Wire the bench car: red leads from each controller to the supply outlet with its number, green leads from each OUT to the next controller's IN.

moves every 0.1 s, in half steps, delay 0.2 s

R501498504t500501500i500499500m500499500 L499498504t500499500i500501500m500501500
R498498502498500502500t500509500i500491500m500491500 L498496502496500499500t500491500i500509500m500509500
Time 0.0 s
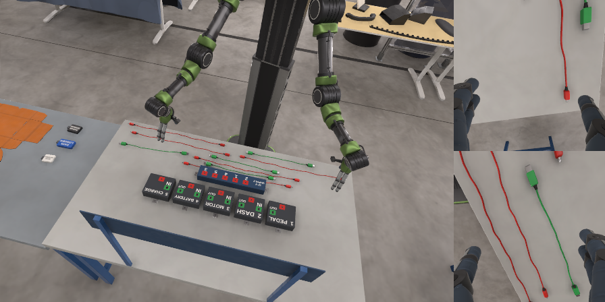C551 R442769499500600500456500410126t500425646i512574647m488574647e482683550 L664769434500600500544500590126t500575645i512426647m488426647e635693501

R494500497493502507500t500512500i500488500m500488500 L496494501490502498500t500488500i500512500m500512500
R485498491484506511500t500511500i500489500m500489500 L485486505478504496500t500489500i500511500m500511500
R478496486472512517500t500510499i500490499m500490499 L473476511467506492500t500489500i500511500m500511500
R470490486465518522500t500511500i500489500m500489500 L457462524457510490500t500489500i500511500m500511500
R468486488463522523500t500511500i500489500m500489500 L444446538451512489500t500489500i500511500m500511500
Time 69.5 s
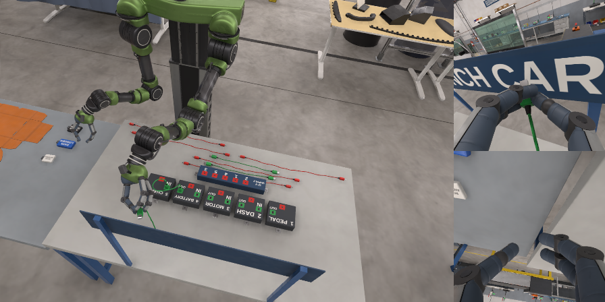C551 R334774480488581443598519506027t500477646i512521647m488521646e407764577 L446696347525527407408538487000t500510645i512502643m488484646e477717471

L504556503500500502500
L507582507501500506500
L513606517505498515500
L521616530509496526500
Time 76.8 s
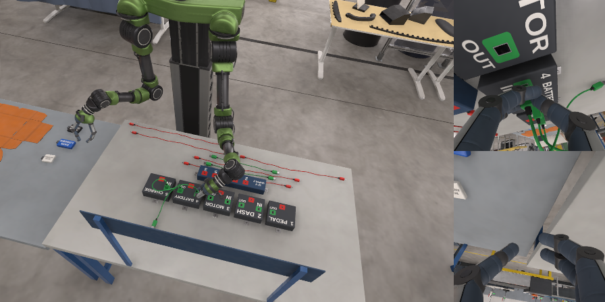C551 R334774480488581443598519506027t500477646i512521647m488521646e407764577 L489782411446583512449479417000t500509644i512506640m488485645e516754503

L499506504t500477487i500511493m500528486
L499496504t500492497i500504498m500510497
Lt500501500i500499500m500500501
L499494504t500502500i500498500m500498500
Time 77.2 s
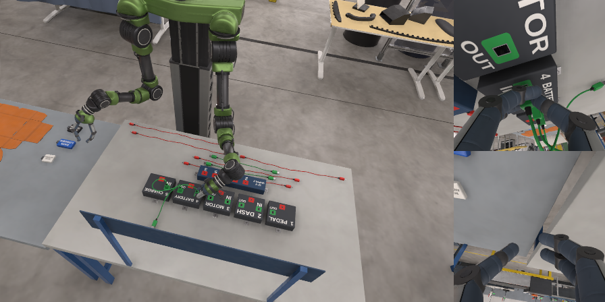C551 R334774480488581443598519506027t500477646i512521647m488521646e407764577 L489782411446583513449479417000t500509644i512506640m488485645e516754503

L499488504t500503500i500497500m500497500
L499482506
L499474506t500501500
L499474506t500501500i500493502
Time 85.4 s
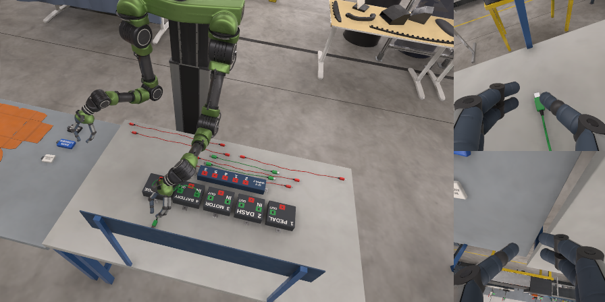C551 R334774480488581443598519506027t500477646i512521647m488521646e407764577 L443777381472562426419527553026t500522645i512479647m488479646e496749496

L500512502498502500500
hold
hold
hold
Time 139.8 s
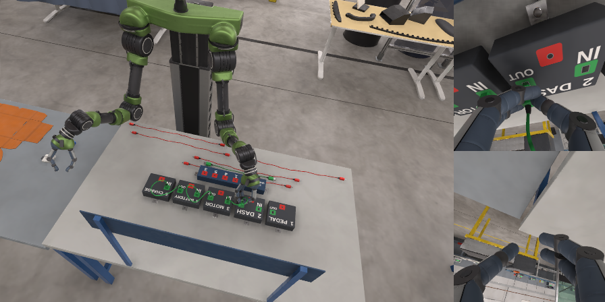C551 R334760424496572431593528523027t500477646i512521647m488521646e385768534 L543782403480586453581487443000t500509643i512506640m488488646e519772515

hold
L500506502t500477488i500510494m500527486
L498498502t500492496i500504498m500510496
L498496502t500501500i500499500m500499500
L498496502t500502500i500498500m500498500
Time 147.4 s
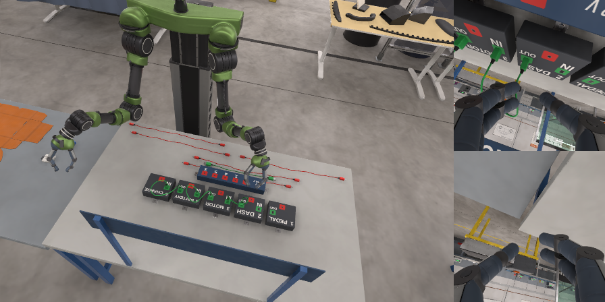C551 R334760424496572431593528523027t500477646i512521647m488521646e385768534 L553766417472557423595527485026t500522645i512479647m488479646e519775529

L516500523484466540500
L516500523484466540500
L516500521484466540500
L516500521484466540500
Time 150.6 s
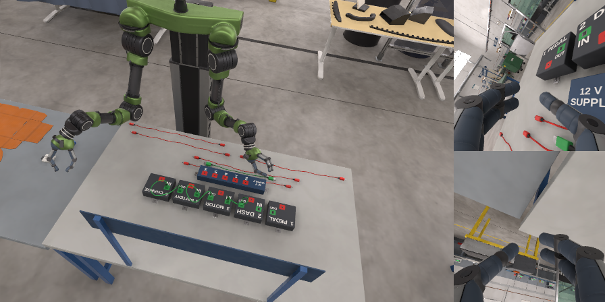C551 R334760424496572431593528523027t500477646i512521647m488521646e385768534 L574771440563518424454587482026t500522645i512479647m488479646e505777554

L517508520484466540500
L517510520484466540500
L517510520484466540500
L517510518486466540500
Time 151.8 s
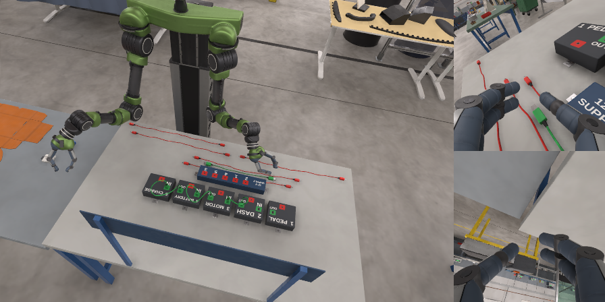C551 R334760424496572431593528523027t500477646i512521647m488521646e385768534 L582776448575549456435539435026t500522645i512479647m488479646e507777550

L503522505
hold
hold
hold
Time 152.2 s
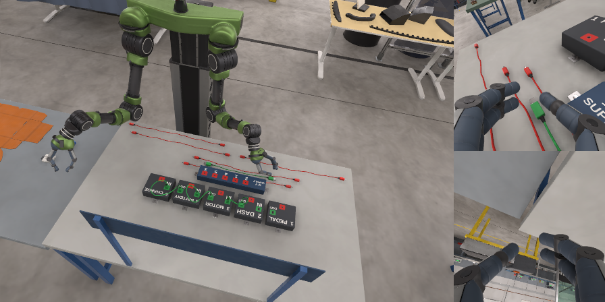C551 R334760424496572431593528523027t500477646i512521647m488521646e385768534 L583781449574554460438532429026t500522645i512479647m488479646e507777550

hold
L500518502
L500536502
L498554502500498500500
L498560500
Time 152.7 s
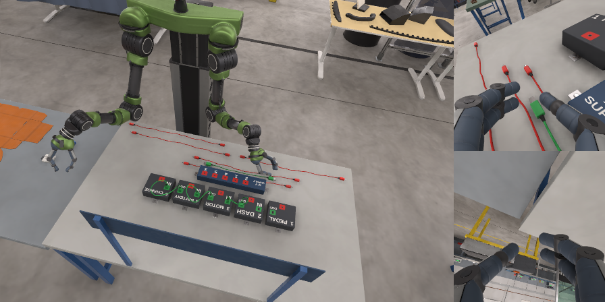C551 R334760424496572431593528523027t500477646i512521647m488521646e385768534 L583782450574554460438531428026t500522645i512479647m488479646e506777551

L498558500
L500550502t500496500i500505500m500503500
L500536502t500495500i500506500m500504500
L500522502t500495500m500504500
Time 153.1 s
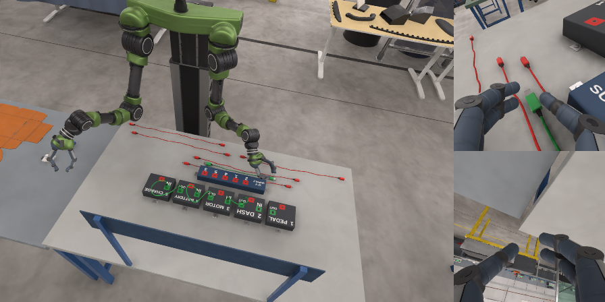C551 R334760424496572431593528523027t500477646i512521647m488521646e385768534 L583791449574554460438531428026t500522645i512479647m488479646e505777553

Lt500495500i500506500m500504500
Lt500495500i500506500m500504500
Lt500495500i500506500m500504500
Lt500501500i500506500m500501500
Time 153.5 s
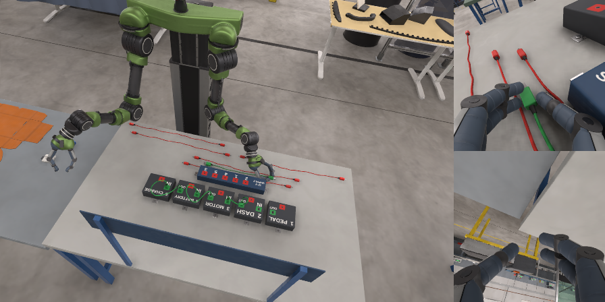C551 R334760424496572431593528523027t500477646i512521647m488521646e385768534 L583796449574554460438531428017t500518645i512484647m488483646e504777554

Lt500501500i500506500
Li500506500
Li500506500
Li500506500
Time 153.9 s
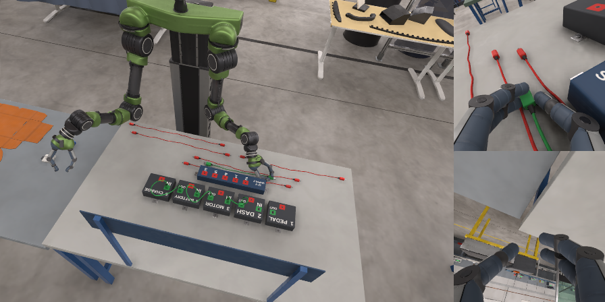C551 R334760424496572431593528523027t500477646i512521647m488521646e385768534 L583796450574554460438531428010t500515646i512492647m488483647e504777554

Lt500490496i500507496m500508497
Lt500480491i500514492m500516494
Lt500477488i500515490m500520492
Lt500478488i500514492m500522491
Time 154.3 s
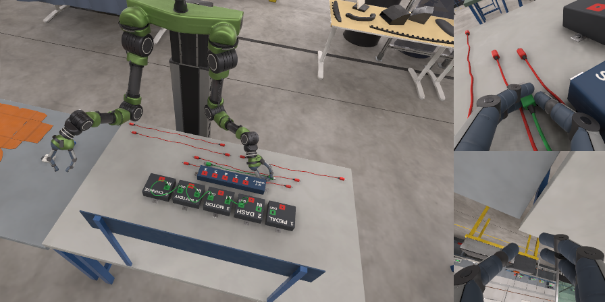C551 R334760424496572431593528523027t500477646i512521647m488521646e385768534 L583796450574554460438531428006t500514645i512499647m488483647e504777554

Lt500479488i500513492m500523490
hold
L502492502t500472482i500518488m500531485
L500478500t500470480i500520487m500532484
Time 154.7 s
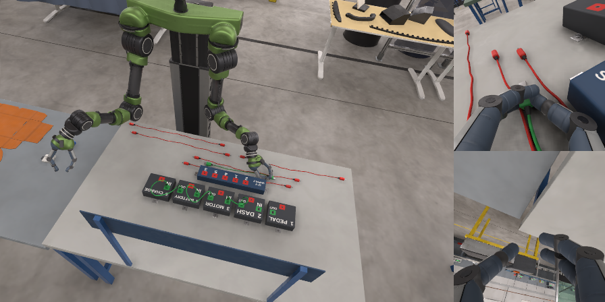C551 R334760424496572431593528523027t500477646i512521647m488521646e385768534 L583796449574554460438531428000t500509643i512504643m488483647e504777554

L499446494498502498500i500520486m500533483
L499408484495504495500t500471480
L498380469491506492500
L495366454486508489500
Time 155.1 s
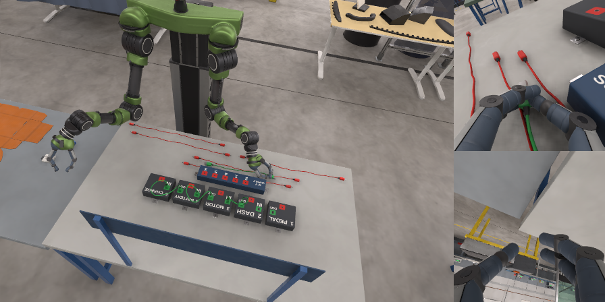C551 R334760424496572431593528523027t500477646i512521647m488521646e385768534 L583793449574554460438531428000t500507642i512505642m488482647e504777553

L493364442482510486500
L490368435479510484500
L489372433477512481500
L487376432477512483500
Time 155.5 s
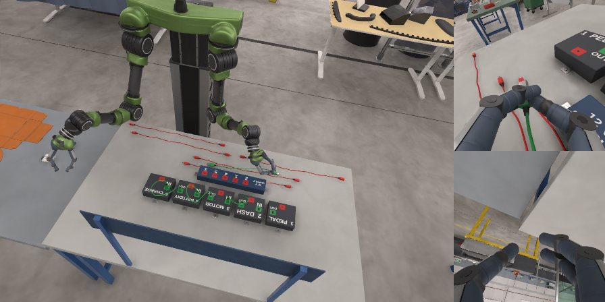C551 R334760424496572431593528523027t500477646i512521647m488521646e385768534 L582775443575548455437530428000t500506641i512506642m488482647e509777548

L485376432477512483500
L485376432479512484500
L483376431479512484500
L481376431478512486500
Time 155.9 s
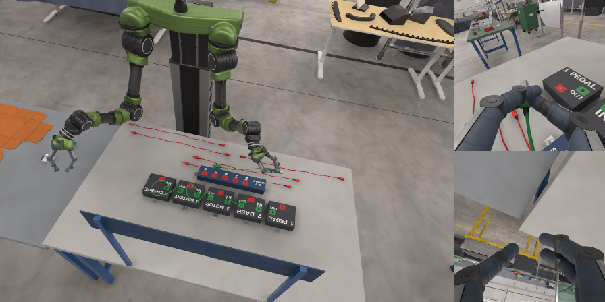C551 R334760424496572431593528523027t500477646i512521647m488521646e385768534 L580755432576535445435528429000t500506641i512506642m488482648e514777539

L479376431478512486500
L476376432480512486500t500473482i500517488m500535482
L474376434480512486500
L472376434480512488500
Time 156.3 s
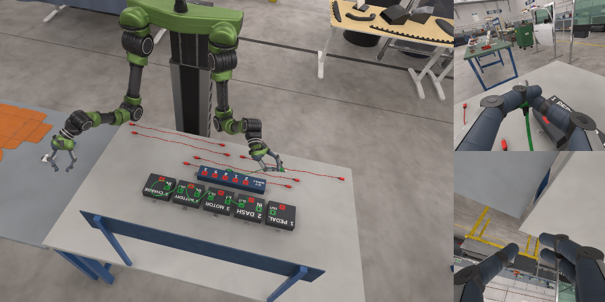C551 R334760424496572431593528523027t500477646i512521647m488521646e385768534 L577736421575523437433525430000t500506641i512507641m488482648e519775527

L472376435480512488500
L470378435482510490500
L467376437482510490500
L465376436482510490500
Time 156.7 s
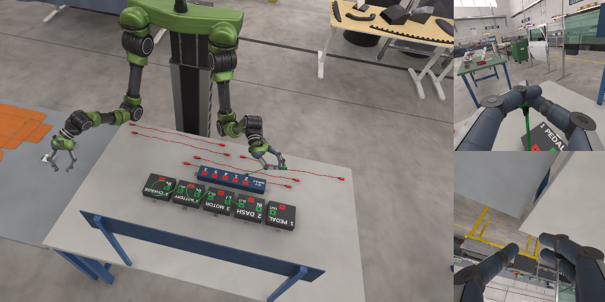C551 R334760424496572431593528523027t500477646i512521647m488521646e385768534 L574718410572511431431523432000t500506641i512507641m488482648e523771514

L463376436483510491500
L463376438483512491500
L459376437485512491500
L457376439487512491500
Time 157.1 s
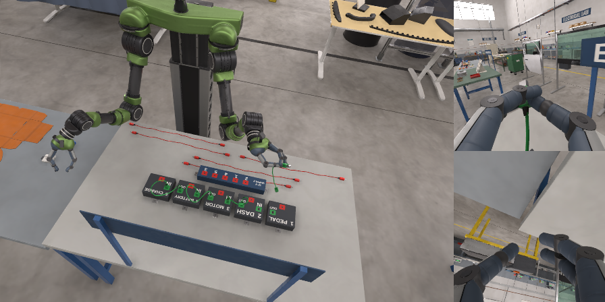C551 R334760424496572431593528523027t500477646i512521647m488521646e385768534 L569699400568501427428520433000t500506641i512507641m488482648e526764501

L451380436489512492500
L448384433491512492500
L439398425495514493500
L428416417499514494500
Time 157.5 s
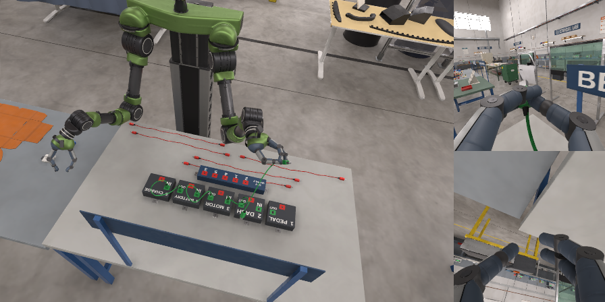C551 R334760424496572431593528523027t500477646i512521647m488521646e385768534 L562680390564493423425519436000t500506641i512507641m488482648e527754487

L417440411505516495500
L408460407509518496500
L400478407513518496500
L393488410515520495500
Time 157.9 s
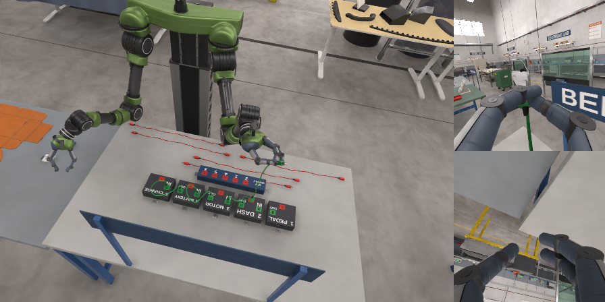C551 R334760424496572431593528523027t500477646i512521647m488521646e385768534 L554668379559490420422520440000t500506641i512507641m488482648e525743475

L388494413515520495500
L385498419517520495500
L380504424517520495500
L379512432518518493500
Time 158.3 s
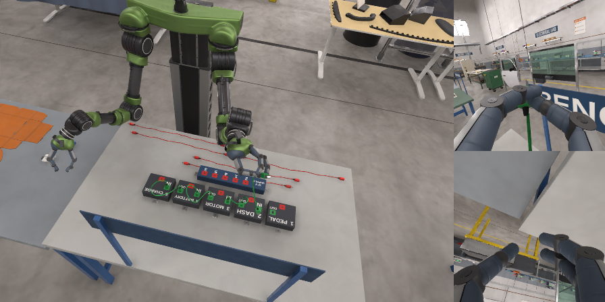C551 R334760424496572431593528523027t500477646i512521647m488521646e385768534 L537664362550495413417526451000t500506641i512507641m488482648e518734467

L377524440520518494500
L378538446520518494500
L380552454522518494500
L385568462522518494500
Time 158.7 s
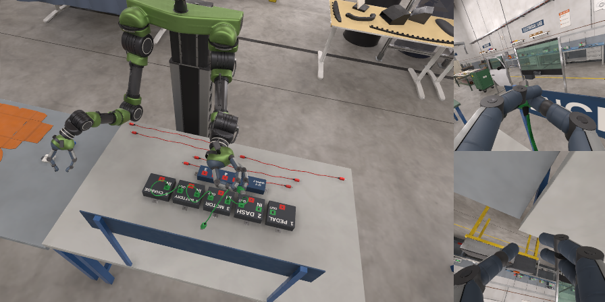C551 R334760424496572431593528523027t500477646i512521647m488521646e385768534 L518666350541502409414533461000t500506641i512507641m488482648e510726462

L390580471522518492500
L395590476522518492500
L399596483524516492500t500474483m500535481
L403598487524516492500
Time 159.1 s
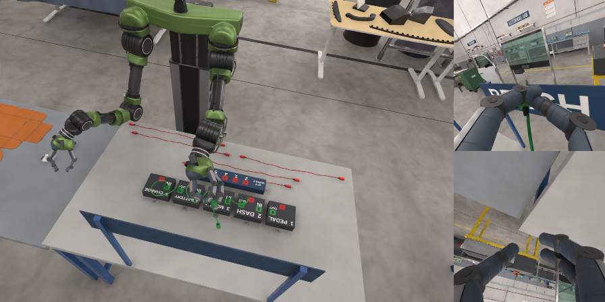C551 R334760424496572431593528523027t500477646i512521647m488521646e385768534 L500676343533511406412540474000t500506641i512507641m488482648e503723461

L414586492520514494500
L432570495515510495500
L453546499511506496500
hold
